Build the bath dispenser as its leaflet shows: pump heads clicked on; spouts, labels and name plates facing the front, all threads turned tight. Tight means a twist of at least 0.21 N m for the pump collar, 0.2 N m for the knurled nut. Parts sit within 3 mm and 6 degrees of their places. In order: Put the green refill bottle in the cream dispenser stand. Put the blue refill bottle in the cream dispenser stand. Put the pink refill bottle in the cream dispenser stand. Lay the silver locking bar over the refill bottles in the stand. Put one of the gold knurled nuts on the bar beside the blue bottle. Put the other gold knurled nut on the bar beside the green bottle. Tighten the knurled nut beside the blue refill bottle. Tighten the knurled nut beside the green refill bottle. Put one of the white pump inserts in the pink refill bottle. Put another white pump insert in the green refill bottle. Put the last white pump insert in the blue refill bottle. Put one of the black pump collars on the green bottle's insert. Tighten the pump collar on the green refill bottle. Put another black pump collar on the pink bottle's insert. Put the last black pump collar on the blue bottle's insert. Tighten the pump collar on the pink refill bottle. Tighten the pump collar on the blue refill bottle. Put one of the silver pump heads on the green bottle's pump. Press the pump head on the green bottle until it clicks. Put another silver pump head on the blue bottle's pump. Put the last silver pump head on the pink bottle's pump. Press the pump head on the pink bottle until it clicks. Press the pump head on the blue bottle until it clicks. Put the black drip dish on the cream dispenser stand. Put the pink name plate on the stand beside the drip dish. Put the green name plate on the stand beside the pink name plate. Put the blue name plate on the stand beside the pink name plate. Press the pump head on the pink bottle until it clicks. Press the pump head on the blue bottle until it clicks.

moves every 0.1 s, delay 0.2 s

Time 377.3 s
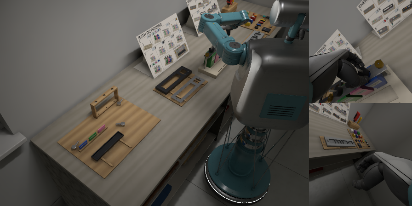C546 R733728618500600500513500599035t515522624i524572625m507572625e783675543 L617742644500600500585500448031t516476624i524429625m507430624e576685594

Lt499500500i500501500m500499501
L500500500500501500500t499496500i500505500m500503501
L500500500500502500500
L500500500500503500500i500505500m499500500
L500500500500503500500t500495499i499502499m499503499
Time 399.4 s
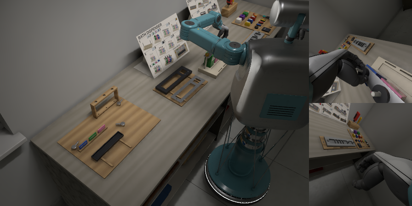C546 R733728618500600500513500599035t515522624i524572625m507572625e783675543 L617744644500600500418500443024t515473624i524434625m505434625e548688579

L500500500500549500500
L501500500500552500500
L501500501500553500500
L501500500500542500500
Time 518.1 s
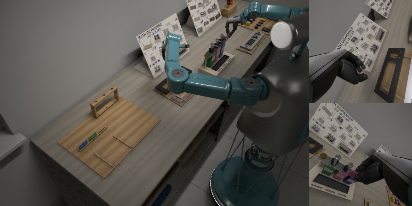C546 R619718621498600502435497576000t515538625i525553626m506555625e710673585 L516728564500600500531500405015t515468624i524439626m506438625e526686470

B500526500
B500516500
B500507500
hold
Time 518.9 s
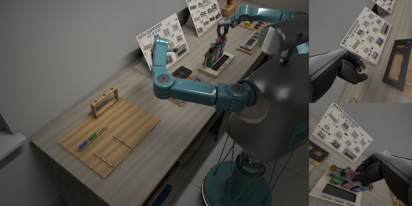C546 R606718614498600502435497576000t515538625i525553626m506555625e694673576 L503728557499600500531500405015t515468624i524439626m506438625e510686461

R525511496499498501500
R535520496498498501500
R539528497498498502500
R536537499498497502500
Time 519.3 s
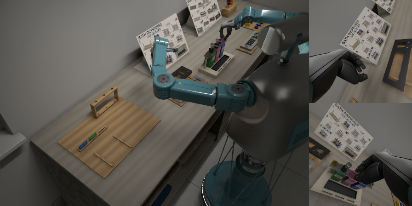C546 R613721612497600501434497575000t515538625i525553626m506555625e700674575 L503728557500600500531500405015t515468624i524439626m506438625e510686461

R530544501497497502500
R519549505497497502500
R509551508498497502500
R499551511498497502500
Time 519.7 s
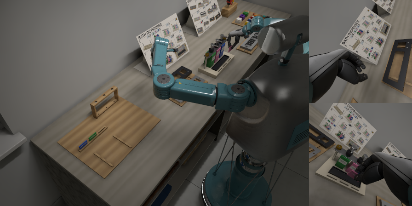C546 R627738612494600498431497572000t515538625i525553626m506555625e715682572 L503728557500600500531500405015t515468624i524439626m506438625e510686461

R493549512498497502500e483518505
R492542510498497501500
R493532506
R496518502500500501500
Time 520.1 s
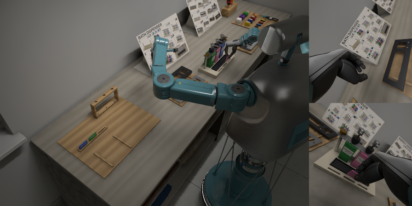C546 R626759616491599494427498569000t515538625i525553626m506555625e712691573 L503728557499600500531500405015t515468624i524439626m506438625e510686461

R499507501
hold
R500500500
hold
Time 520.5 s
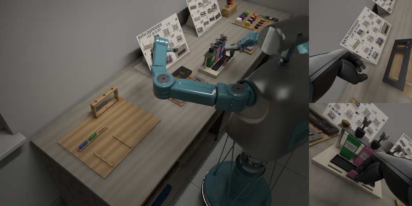C546 R625766617491599493427498568000t515538625i525553626m506555625e709695574 L503728557499600500531500405015t515468624i524439626m506438625e510686461

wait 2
R500500500
R500501499
R500503499
R500505500
R500506500
R501504501
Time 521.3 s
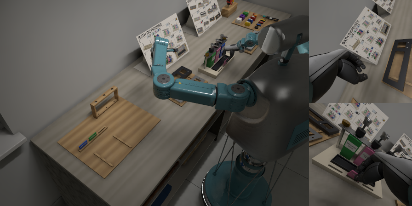C546 R625766617491599494427498568000t515538625i525553626m506555625e709695574 L503728557499600500531500405015t515468624i524439626m506438625e510686461

R502502503501500500500
R501502501503500498500
R499504498506500496500
R497505496507500495500
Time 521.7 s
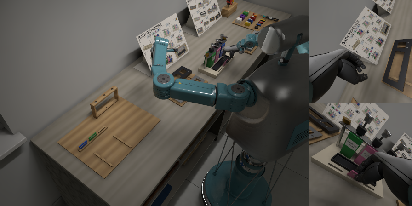C546 R625768618491599494427497568000t515538625i525553626m506555625e708696574 L503728557499600500531500405015t515468624i524439626m506438625e510686461

R497505497506500496500
R498504498
R499504499501500499500
R500503500
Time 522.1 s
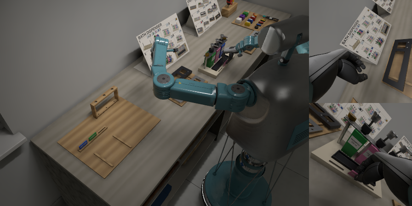C546 R624770617497600503427496568000t515538625i525553626m506555625e707697574 L503728557499600500531500405015t515468624i524439626m506438625e510686461

hold
hold
Rt501504499i499498499m500499499
Rt501500500i500499500m500500501
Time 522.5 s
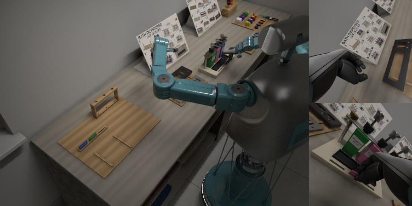C546 R624771617498600504427496568000t515538625i525553626m506555625e707697574 L503728557499600500531500405015t515468624i524439626m506438625e510686461

Rt500499500i500501500m500501500
Rt500498500i500502500m500502500
Rt500498500i500503500m500503500
Rt500497500i500503500m500503500
Rt500495500i500508500m500505500
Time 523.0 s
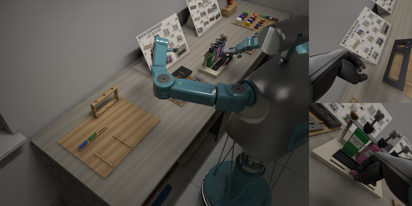C546 R624771617498600503427496568003t515537625i525554626m506556626e707698574 L503728557499600500531500405015t515468624i524439626m506438625e510686461

Rt500496500m500503500
Rt500498500i500506500m500502500
Ri500505500
hold
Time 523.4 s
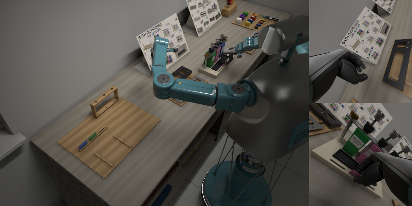C546 R624771617498600503427496568012t515533625i524558625m506561625e707698574 L503728557499600500531500405015t515468624i524439626m506438625e510686461

Ri500504500
Ri500504501
Ri500504501
R500493500
R501481499i501504501
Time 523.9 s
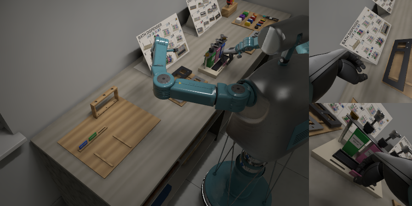C546 R624771617498600503427496568014t515532625i523560624m506561626e707698574 L503728557499600500531500405015t515468624i524439626m506438625e510686461

R504467496500501500500i500500501
R509457491499502500500i500498500
R509451488499503499500e516475497
R504448488499503499500e509474498
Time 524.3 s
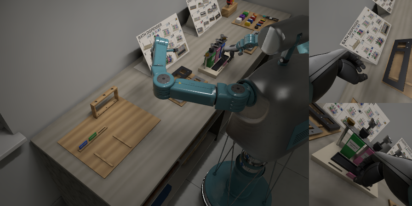C546 R625763616497600504427496568016t515532625i524564626m506561626e709694574 L503728557500600500531500405015t515468624i524439626m506438625e510686461

R493449490498503499500
R482450492498503499500
R471456495499503499500
R462463499499503499500
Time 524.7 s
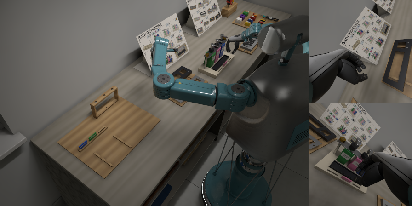C546 R626742611498600502430497572015t515532625i524562626m506561626e714684573 L503728557499600500531500405015t515468624i524439626m506438625e510686461

R460473502499503499500
R465482503499502499500
R476490503500502500500
R489496502
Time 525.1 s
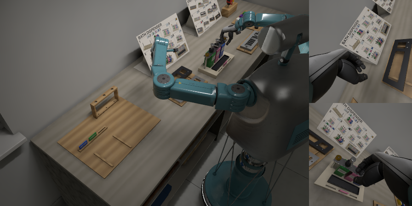C546 R612726611500600500433500575015t515532625i524562626m506561626e700677576 L503728557499600500531500405015t515468624i524439626m506438625e510686461

hold
R500501500
hold
hold
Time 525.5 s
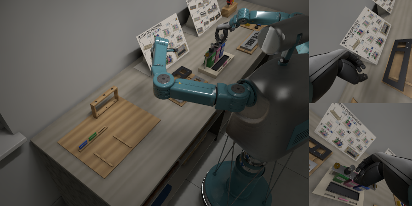C546 R606723612500600500435500576015t515532625i524562626m506561626e693675576 L503728557499600500531500405015t515468624i524439626m506438625e510686461

hold
B500506505
B500516514
B500529523
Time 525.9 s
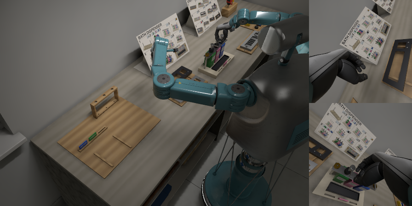C546 R605723611500600500435500576015t515532625i524562626m506561626e693676576 L503728556499600500531500405015t515468624i524439626m506438625e510686461

B499540532
B498549539
B498555545
B498560549
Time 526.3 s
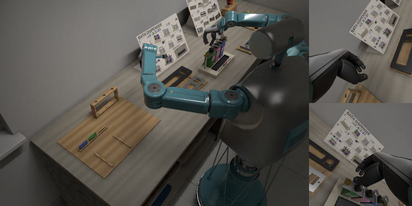C546 R581723601500600500429500570015t515532625i524562626m506561626e675676573 L483728538499600500538500408015t515468624i524439626m506438625e500686446

B497563551
B497564551
B497562550
B497557547
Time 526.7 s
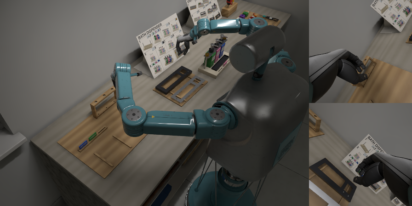C546 R537723574500600500419500559015t515532625i524562626m506561626e636676562 L450728497500600500552500415015t515468624i524439626m506438625e481686411

B498550541
B499542535
B499533527
B500522518
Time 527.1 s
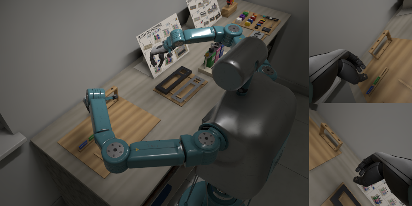C546 R501723544500600501412500547015t515532625i524562626m506561626e599676546 L426728456500600500563500423015t515468624i524439626m506438625e468686373

B500510508
hold
hold
hold
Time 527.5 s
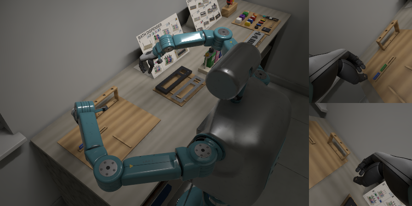C546 R490723533500600501410500543015t515532625i524562626m506561626e585676537 L419728442500600500567500426015t515468624i524439626m506438625e465686357

hold
hold
hold
L500510506500498500500i500499500
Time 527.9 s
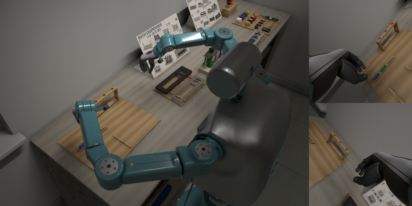C546 R491723534500600500410500543015t515532625i524562626m506561626e585676538 L420728443500600500567500425015t515468624i524439626m506438625e465686358

L499521512500497500500m500499501
L498532519499495500500
L498539523499494499500m500499500
L498543524499493499500
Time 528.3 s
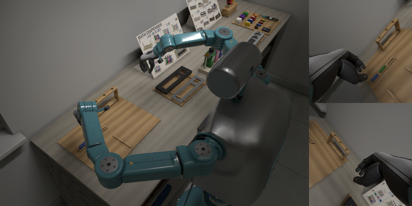C546 R491723534500600500410500543015t515532625i524562626m506561626e585676538 L419734446500600500569500428015t515468624i524438626m506438625e464688360

L498544523499493500500
L499544521500493500500e502517528
L499543518500494500500
L499537512500495500500
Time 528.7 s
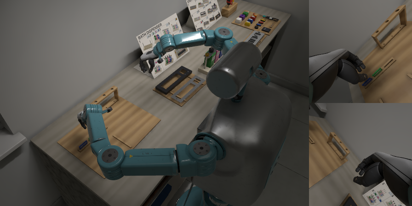C546 R491723534500600500410500543015t515532625i524562626m506561626e585676538 L419752456501600498576498435016t515468624i524438626m506437625e464695372

L500530506499497500500
L500517502
hold
hold
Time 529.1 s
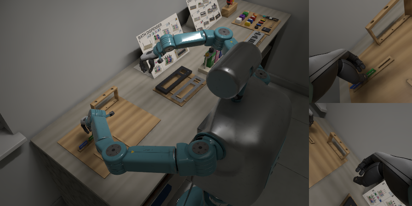C546 R491723534500600500410500543015t515532625i524562626m506561626e585676538 L419766460502600497580497440016t515468624i524438626m506437625e466702381

hold
L499505500501499501500
L499511501
L500515501
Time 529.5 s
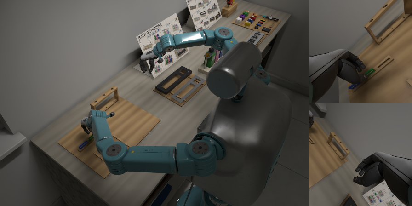C546 R491723534500600500410500543015t515532625i524562626m506561626e585676538 L419767460501600497580497440016t515468624i524438626m506437625e466703381

L500514500
L500509500
hold
hold
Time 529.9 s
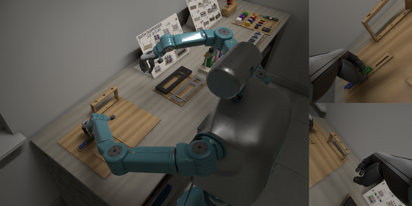C546 R491723534500600500410500543015t515532625i524562626m506561626e585676538 L418773460501600498580498441016t515468624i524438626m506437625e467706382

hold
Lt500495500i500506500m500505500
hold
Lt500495500i500507499
Lt500495500i500507499m500505500
Lt500495500i500506500m500505500
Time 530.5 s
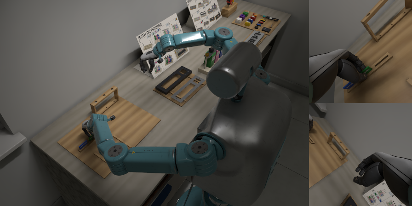C546 R491723534500600500410500543015t515532625i524562626m506561626e585676538 L418773461501600498580498440009t515465625i524442626m506441625e467706383

Lt500495500i500503500
Lt500500499i499499500m500505500
Lt500495498i499503498m500501499
Lt501492497i499505498m500502498
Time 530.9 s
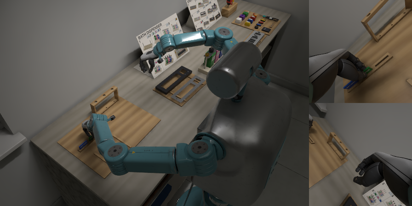C546 R491723534500600500410500543015t515532625i524562626m506561626e585676538 L418773461501600498580498441001t515462625i525446626m506445626e467706383

hold
L501493500
L502480500
L510467497500501500500t500493498e494482485
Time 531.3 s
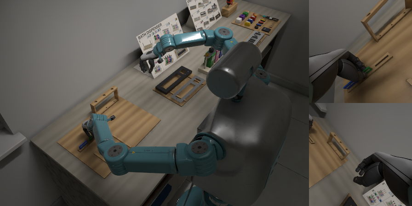C546 R491723534500600500410500543015t515532625i524562626m506561626e585676538 L418773461501600498580498441001t515462624i525447626m506446625e467706383

L524462494500503500500e494479474
L534460491500505500500e495480471
L538461490500505500500e497482471
L540462489500505500500e498482475
